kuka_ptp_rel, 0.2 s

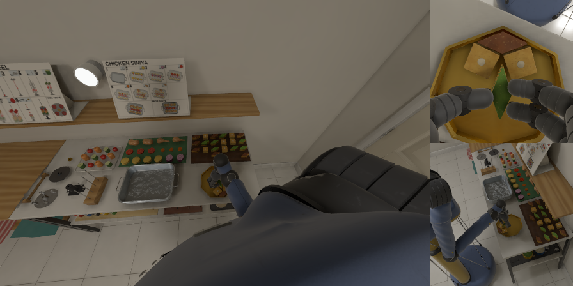R joints -18 0 1 127 1 -109 -85, 431 -245 69, 0 0 -100, 11 99 0, 16, tips 0 -21 158, 15 17 160, -15 17 160. Torso joints 930. Base. Head -29 52. Camera 118 -41 949, 54 -30 -78, -48 -88 0

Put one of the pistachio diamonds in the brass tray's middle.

PTP_REL {A1 -0.26, A2 -0.05, A3 0.08, A4 -0.25, A5 0.05, A6 0.50, A7 0.06}
GRIP(1.0)
